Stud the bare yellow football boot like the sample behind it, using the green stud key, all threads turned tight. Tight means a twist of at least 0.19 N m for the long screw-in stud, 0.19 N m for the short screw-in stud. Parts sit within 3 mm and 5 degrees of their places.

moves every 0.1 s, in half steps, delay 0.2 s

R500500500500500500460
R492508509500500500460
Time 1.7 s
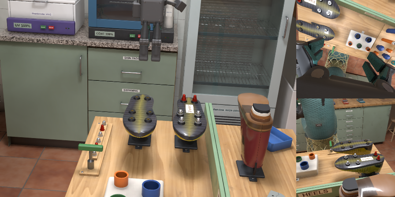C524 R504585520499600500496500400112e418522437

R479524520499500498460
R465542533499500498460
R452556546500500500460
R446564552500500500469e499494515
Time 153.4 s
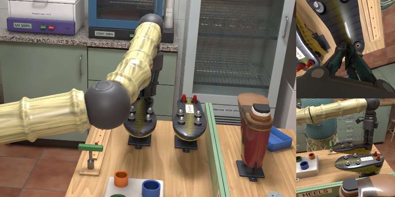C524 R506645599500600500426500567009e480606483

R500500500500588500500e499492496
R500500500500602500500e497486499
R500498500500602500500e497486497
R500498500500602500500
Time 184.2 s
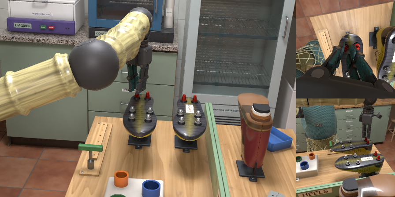C524 R497640600500600500592500461017e473582482

R498500501498396501500e509528501
R498498501500396500500e509530503
R500502500499398498500e509530501
R500500500499396498500e509528501
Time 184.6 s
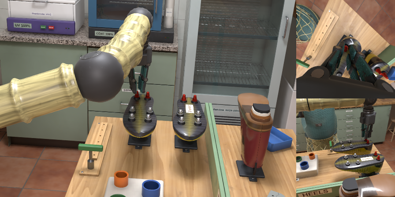C524 R497640600500600500593500538017e475589481

R498500501500396500500e508524504
R500502500500396500500e507524502
R500500500499396498500e506522504
R500500500499398498500e505520503
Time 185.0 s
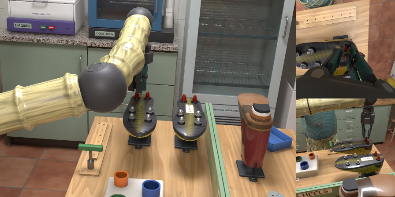C524 R497641600500600500538500592017e477595481

R498500501499398498500e505520503
R500500500500398500500e504520501
R500500500498400501500e504520505
R500510500497424499500
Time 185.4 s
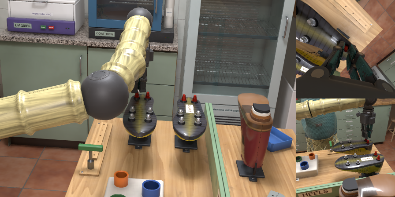C524 R497641600500600500461500592017e478600482

R498528501499464498500
R500530500500490500489e504520499
R500516500
hold
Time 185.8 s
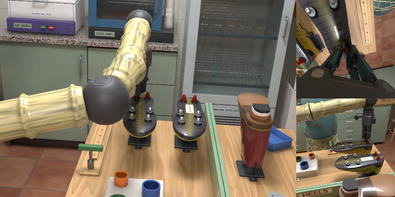C524 R497644600500600500419500559017e479603482

R500500500
R500500500500524500500
R500500500500566500500e498490501
R500500500500594500500e498490494
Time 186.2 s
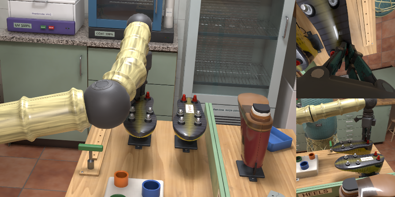C524 R497645600500600500419500558009e480605482

R500500500502602499500e497482499
R500500500500604500500e496480499
R500500500501602502500e496482499
R500500500500602500500e495480497
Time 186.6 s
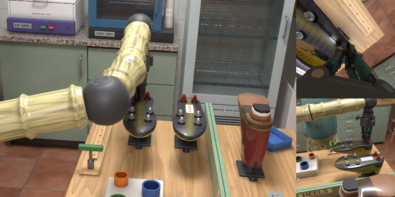C524 R497646600500600500468500595009e479602482

R500500500500604500500e495478497
R500500500500602500500e495478497
R500500500500602500500
R500500500500604500500e493476498
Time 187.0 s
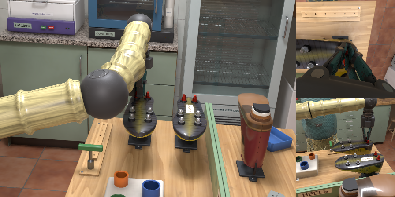C524 R497646600500600500545500590009e478598481

R500500500500604500500
R500500500500602500500e492474501
R500500500500604500500e492476501
R500498500500602500500e492474501
